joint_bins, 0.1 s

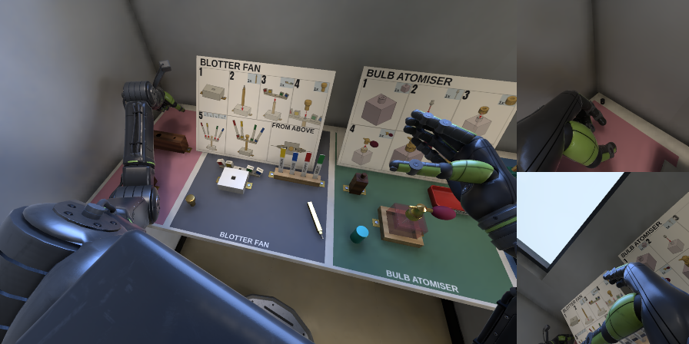R joints 17 16 -4 139 -125 61 -105, 410 -45 328, 9 100 -4, 99 -8 8, 96, tips 15 -12 123, 21 106 124, 4 106 125, -13 107 122, -28 104 102. L joints 23 33 30 80 14 -68 51, 528 626 87, 56 -16 -81, -28 -96 0, 17, tips 15 -24 125, 15 -69 125, 6 -44 74, -10 -40 66, -21 -39 60. Torso joints 415. Base. Camera 87 39 557, 54 30 -79, 49 -87 0

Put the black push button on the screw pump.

128 128 128 128 128 128 128 255 128 128 128 128 128 128 128 128 128 128 128 128 128 128 128 133 123 127 128 104 124 149 47 128 128 128 128 128 128 128 128 128 128 128 128 128 128 128 128 128 128 128
